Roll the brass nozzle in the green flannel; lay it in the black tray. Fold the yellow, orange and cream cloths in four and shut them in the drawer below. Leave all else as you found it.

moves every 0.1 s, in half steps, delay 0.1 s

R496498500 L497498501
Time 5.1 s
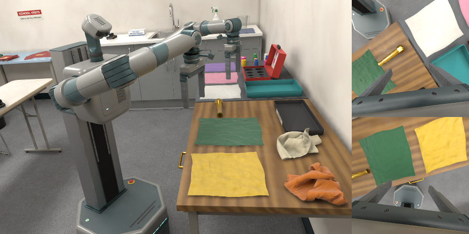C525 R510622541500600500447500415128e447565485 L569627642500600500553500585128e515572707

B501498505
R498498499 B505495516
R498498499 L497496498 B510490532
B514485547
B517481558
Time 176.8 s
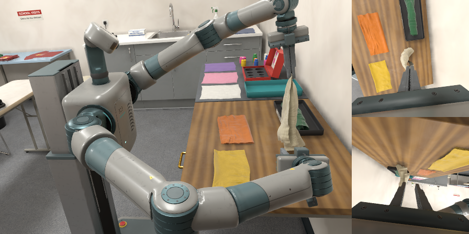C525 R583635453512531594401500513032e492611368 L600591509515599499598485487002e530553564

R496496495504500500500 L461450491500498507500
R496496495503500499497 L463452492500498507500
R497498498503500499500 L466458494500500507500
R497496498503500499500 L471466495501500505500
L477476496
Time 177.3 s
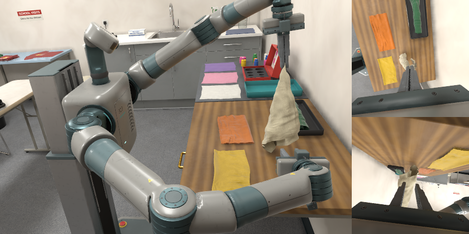C525 R582635452512529595401500513032e491613367 L592579506509600499599491488002e527548558

L484482500501500503500
hold
L494494503
hold
hold
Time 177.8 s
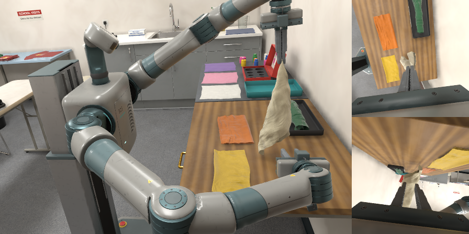C525 R582635451512528595401500513029e490613367 L589576505507600499599493488002e525547555

hold
hold
hold
Le498498492
L497500505
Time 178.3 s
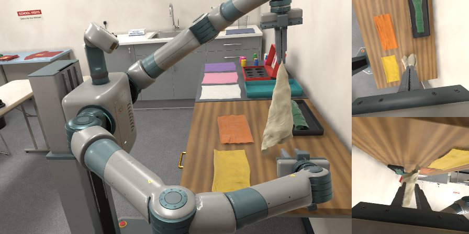C525 R582635451512528595401500513029e490613367 L589576505507600499599493488002e525546555

L497500505
hold
hold
hold
hold
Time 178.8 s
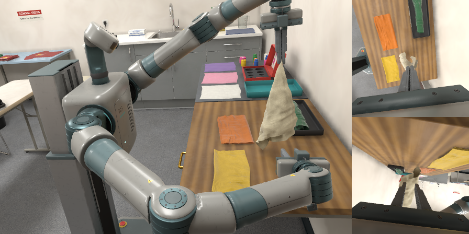C525 R582635451512528595401500513029e490613367 L589576505507600499599493488002e525546555

hold
hold
hold
hold
hold
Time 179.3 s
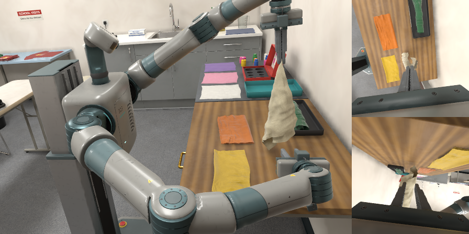C525 R582635451512528595401500513029e490613367 L589576505507600499599493488002e525546555

hold
hold
hold
hold
hold
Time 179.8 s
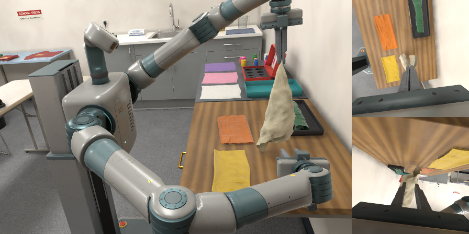C525 R582635451512528595401500513029e490613367 L589576505507600499599493488002e525546555

hold
hold
hold
hold
hold
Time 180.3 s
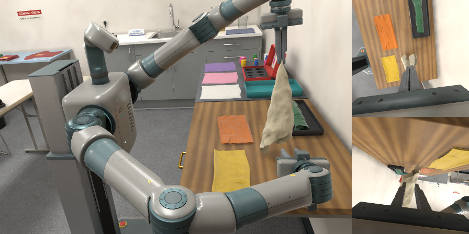C525 R582635451512528595401500513029e490613367 L589576505507600499599493488002e525546555

hold
hold
hold
hold
hold
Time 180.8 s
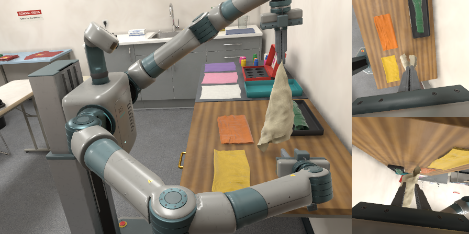C525 R582635451512528595401500513029e490613367 L589576505507600499599493488002e525546555

hold
hold
hold
hold
hold
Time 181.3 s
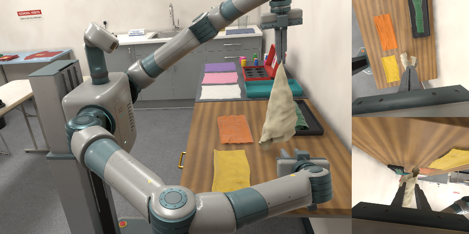C525 R582635451512528595401500513029e490613367 L589576505507600499599493488002e525546555

hold
hold
hold
hold
hold
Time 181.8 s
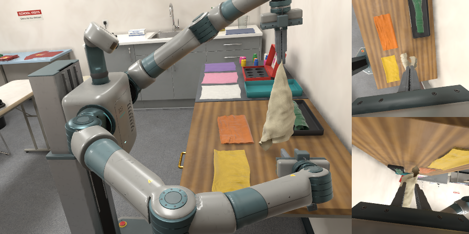C525 R582635451512528595401500513029e490613367 L589576505507600499599493488002e525546555

hold
hold
hold
hold
hold
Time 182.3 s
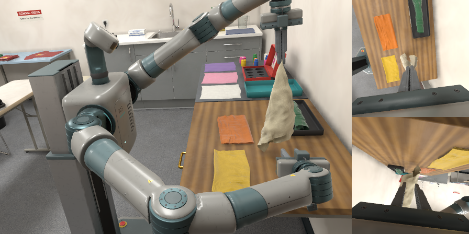C525 R582635451512528595401500513029e490613367 L589576505507600499599493488002e525546555

hold
hold
hold
hold
hold
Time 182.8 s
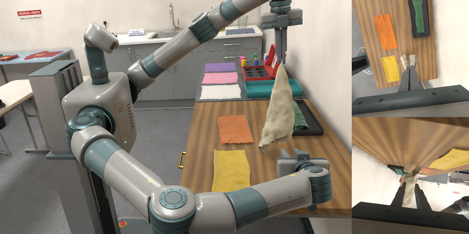C525 R582635451512528595401500513029e490613367 L589576505507600499599493488002e525546555

hold
hold
hold
hold
hold
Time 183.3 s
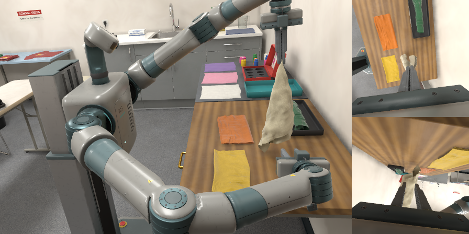C525 R582635451512528595401500513029e490613367 L589576505507600499599493488002e525546555

hold
hold
hold
hold
hold
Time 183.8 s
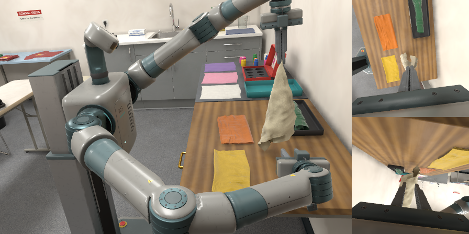C525 R582635451512528595401500513029e490613367 L589576505507600499599493488002e525546555

hold
hold
hold
L494498503500510500500
R496498502 L494498503500520500500
R495498501 L492496502502528501500
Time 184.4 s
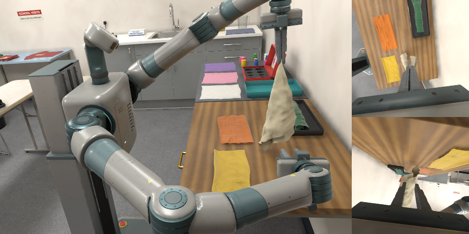C525 R582635451512528595401500513029e490613367 L588576505507600499598493482002e525546556

R493496500500498500500 L490494501502530501500
R493496500 L484494500502532501500
R492496502 L482492499503532499500
R489496503500496500500 L479490500503532499500
R487496502 L477488500502534501500
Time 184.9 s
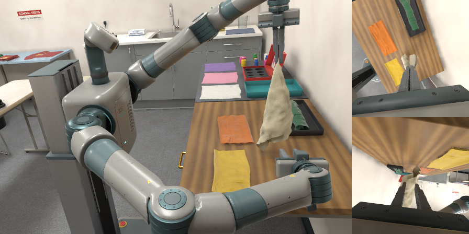C525 R581635451511527596401500511029e490613367 L586575504507600500591494459002e525545556

R487494502501496498500 L477488500502536501500e492492502
R487494502501496498500 L475490499500536500500e491482504
R485494503500496500500 L473488498500536500500e491484504
R483494502500496500500 L471486497502536501500e492492502
R483494502500494500500 L471486497502538501500e493490500
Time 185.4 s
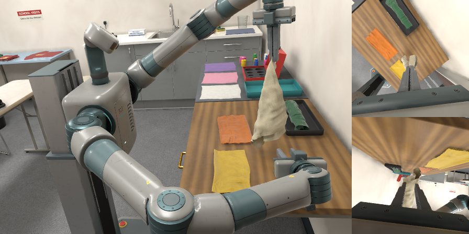C525 R578634451508527596400500509029e490613366 L581573504506600499578495437002e523543559

R483496502500494500500 L470488496502538501500e490486501
R481494501500494500500 L469488498502538501500e489486503
R480494502500494500500 L469488498502538501500e489486503
R478492501500494500500 L468486500502538501500e487484502
R478494501500494500500 L469488498502538501500e489488503
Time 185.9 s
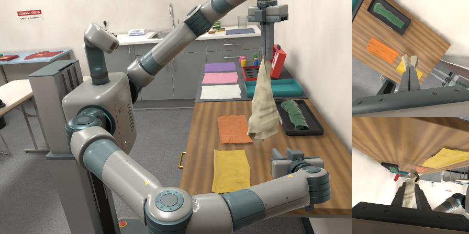C525 R574633451504527596400500504029e489613366 L575570502505600499556496417002e520539561

R479494500500494500500 L469490498502538501500
R479494500502492501500 L470490499502538501500
R478494501502492501500 L470492499502538501500e494492503
R478494501500492500500 L470492499502538501500e489486503
R477492500501494498500 L472494500502536501500e491488504
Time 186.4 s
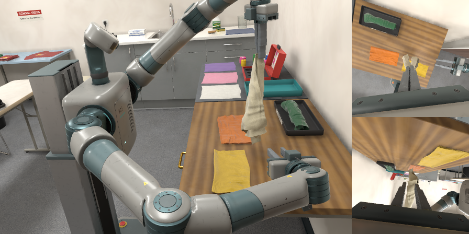C525 R570632450498526597400500498029e488613365 L569568501504600500526498403002e517535563

R477492500501494498500 L472496500502536501500e498496503
R478494501500494500500 L474496501500536500500e501502505
R478494501500492500500 L475498499500536500500e497498505
R478494501500492500500 L474498501499536502500e493490505
R477492500500492500500 L472498500501538503500e493490505
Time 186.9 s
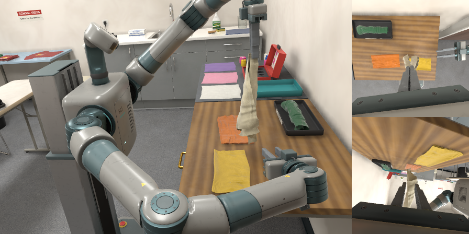C525 R565631450493526596400500493029e487613364 L563568500503600499498499400002e516533566

R477492500500494500500 L469498501502538501500e499496506
R478494501500494500500 L468498500500538500500e502504508
R478494501502494501500 L469498501500538500500e504506509
R478494501502492501500 L469498501499538502500
R479492500 L469498501501538503500
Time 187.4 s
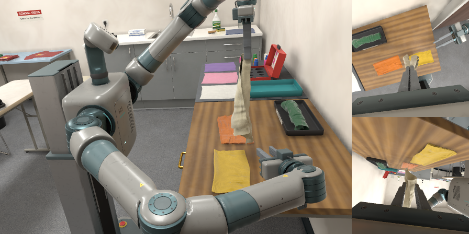C525 R561630449488525596401500488029e486613363 L557568500503600499468500405002e515532569

R481494501500494500500 L468500500502538501500
R481494501500494500500 L468500500502540501500
R481494501500494500500 L467498501500540500500e503504506
R481494501501494498500 L468498502499538502500e503504506
R483494502501494498500 L470498503501538503500e504504505
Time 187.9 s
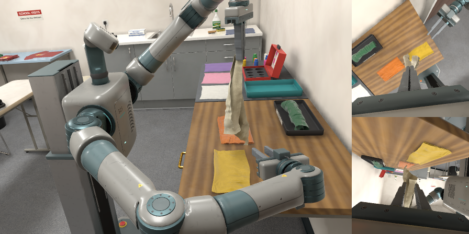C525 R557630449484525596401500484029e485613363 L551568499502600499443500418002e516533571

R485494503500494500500 L471498502501538503500
R486494501 L474498501502536501500
R487496502500496500500 L476500502500536500500
R486496501500496500500 L476500502500536500500
R487496502500496500500 L478498501500534500500
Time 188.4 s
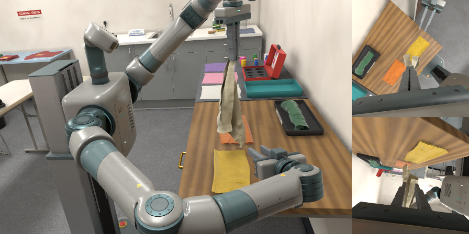C525 R554629448481524595402500480029e484612362 L545568499501600499420500440002e517534573

R490496501 L480498502502534501500e505506496
R492496502500498500500 L483498502502532501500e503506495
R492496502 L485498503501532503500e505506496
R495496501500498500500 L489498503499530502500e510514494
R496496502 L492498502500528500500e525530489
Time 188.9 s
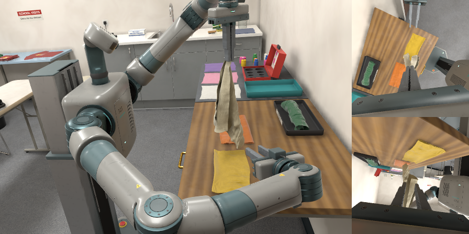C525 R552628448479524595402500479029e484612362 L541568498500600500408500462002e517535573

L496500502500518500500
hold
hold
hold
hold
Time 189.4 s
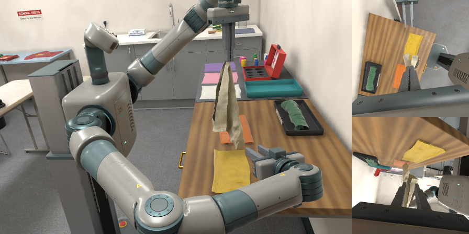C525 R552628448479524595402500478029e484612362 L541568498500600500405500469002e520538572

hold
L498498503
hold
hold
hold
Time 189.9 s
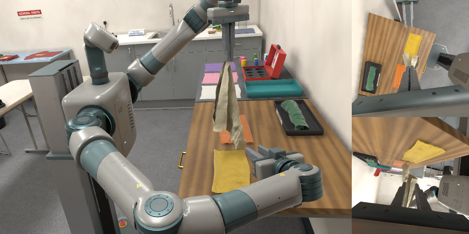C525 R552628448479524595402500478029e484612362 L541568498500600500405500469002e520538572

hold
hold
hold
hold
hold
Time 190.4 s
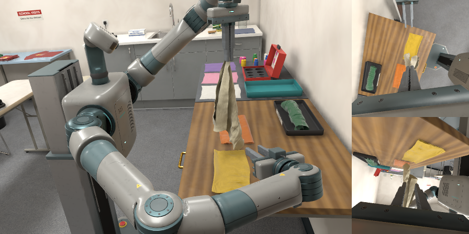C525 R552628448479524595402500478029e484612362 L541568498500600500405500469002e520538572

hold
hold
hold
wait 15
R493498508
R489496515503502499500
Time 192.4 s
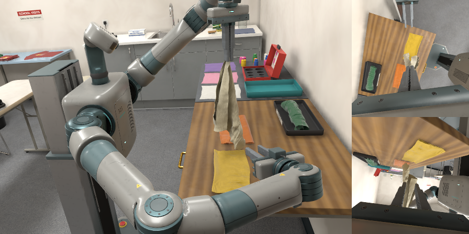C525 R552628448479524595402500478029e484612362 L541568498500600500405500469002e520538572

R480496526504502500500
R473494535506504501500
R465492544506506501500
R458492552509506501500e471510483
R453492561511508502500e472512484
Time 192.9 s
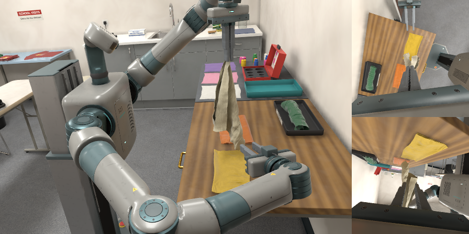C525 R547627455481520596402500481029e479614359 L541568498500600500405500469002e520538572

R450492566511508502497e476510486
R449492572511508502500
R449490572511508502497
R450490573511508502500
R451490571511508502500
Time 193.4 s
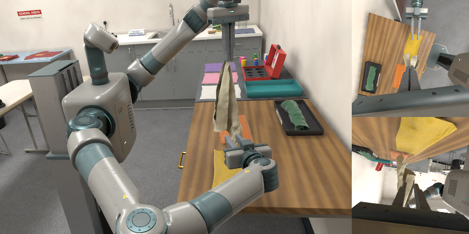C525 R536626470487512598401500487026e474617356 L541568498500600500405500469002e520538572

R456492567509506501500
R463494564509504501500
R471494557506504501500
R480496551
R486496543e517502510
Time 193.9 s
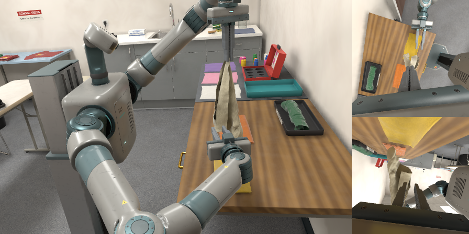C525 R528625483491506599400500491026e473620356 L541568498500600500405500469002e520538572

R489498538e521500512
R493498535501500498500e521500512
R495500536
R495498536
R496498535
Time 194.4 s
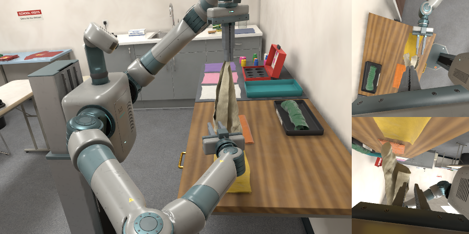C525 R526625492492505600400500492026e478621359 L541568498500600500405500469002e520538572

R497498533
R496498530
R497498526
R497498521
R498498515
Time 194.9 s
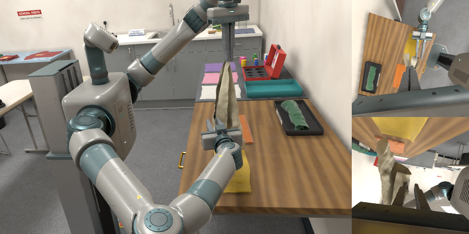C525 R525625498492505600400500492026e482621362 L541568499500600500405500469002e520538572

R497498512
hold
R500500504
hold
hold
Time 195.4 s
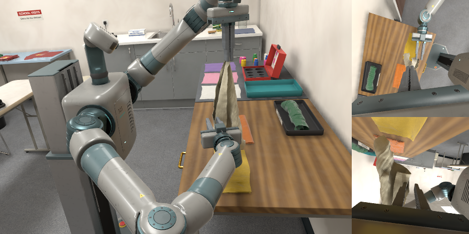C525 R525625500492505600400500492026e483621363 L541568498500600500405500469002e520538572

hold
hold
hold
hold
R497498505
R495498509
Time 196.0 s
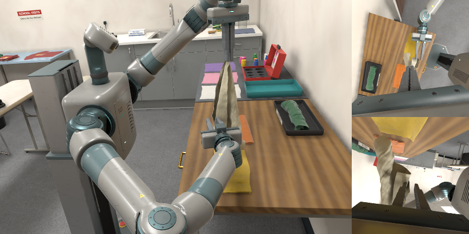C525 R525625500492505600400500492026e483621363 L541568498500600500405500469002e520538572

R495498513
R495498513
R495498513
R496498511500500500493
R497498510
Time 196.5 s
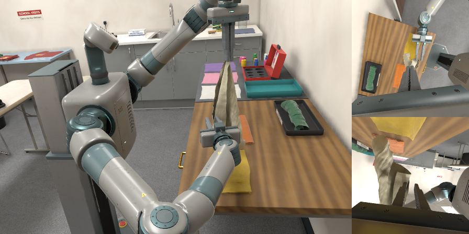C525 R525625502492505600400500492026e484621363 L541568499500600500405500469002e520538572

R500498507500500500492
R502498504
R505498503500500500495
R506498501
R508500502500500500494
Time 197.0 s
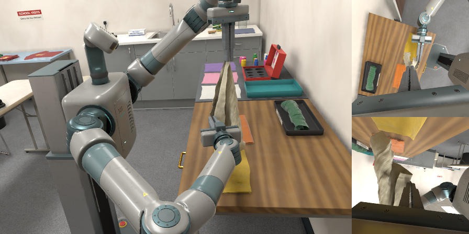C525 R526625503492505600400500492006e485622364 L541568498500600500405500469002e520538572

hold
R502498504
R501498503
R499498502
hold
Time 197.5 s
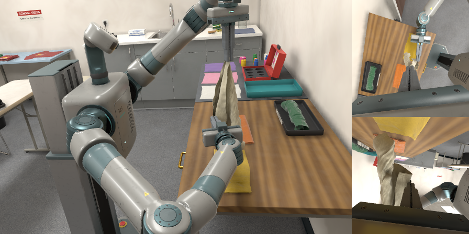C525 R527625503492505600400500492002e486622365 L541568499500600500405500469002e520538572

hold
hold
hold
hold
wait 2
R500496500497500501500 L498498503500490500500
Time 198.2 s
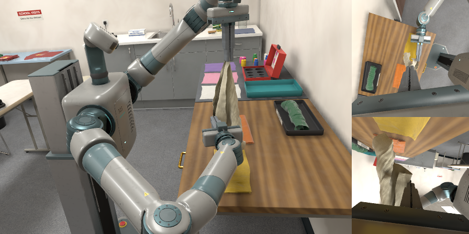C525 R527625503492505600400500492002e486622365 L541568499500600500405500469002e520538572

R502494497496500500500 L501498503500480500500
R504488489493500500500 L502498504500470500500
R507484483491502499500 L506500506500466500500
R509480477488502500500 L508500507500466500500
R513476473484502500500 L510500506500464500500
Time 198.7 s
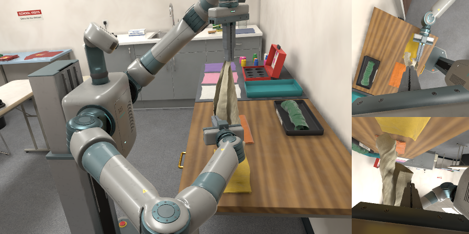C525 R528623500492509599400499492002e485616363 L542568499500600500412500452002e520538572

R515474467481502501500 L514500508498464499500e489486503
R518470462479502500500e492424490 L516500509499462497500e481478505
R520466458477502500500 L517500510501462498500e484480504
R521464457475502499500 L517500510500460500500e491488499
R524464454474504501500 L519502511500460500500
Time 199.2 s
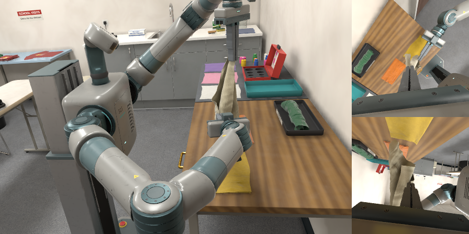C525 R532617492494524597400498494002e483599361 L546568500500600500430500429002e516534573

R524464454474504501500 L523502511498460499500
R527462453471504502500 L523502511498458499500
R526460455469502501500 L522500513498458499500
R526460455469502501500 L522502513500458500500e499498495
R526460455469504501500 L522502513501458498500e497496494
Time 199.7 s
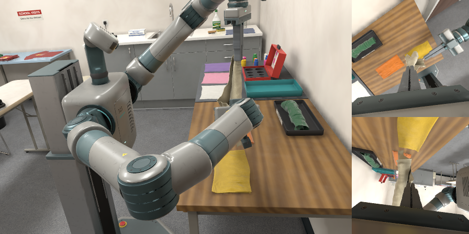C525 R539609481495544590400497497002e481583362 L551569502500600499456499410002e516533573

R527462458471504502500 L522502513501458498500e498498492
R525464461469504501500 L521502512500458500500e500500496
R525468468471504502500 L522502513500460500500e500500496
R525470473472504500500 L520502514500460500500
R524474479474502501500 L518502513501460498500
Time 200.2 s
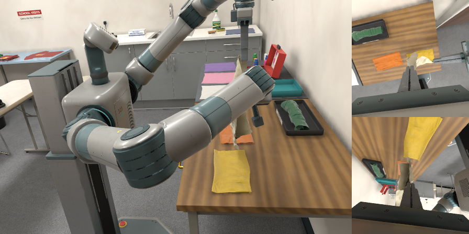C525 R545601472497563578400496500002e482569367 L557570505500600500487500401002e515532573

R522476483475502499500 L516502512498460499500
R521478487475502499500 L515504514498460499500
R521480492475504499500 L516506516500460500500
R522482494474504501500 L517508519500460500500e499500497
R522482494474504501500 L517510519500460500500e498500499
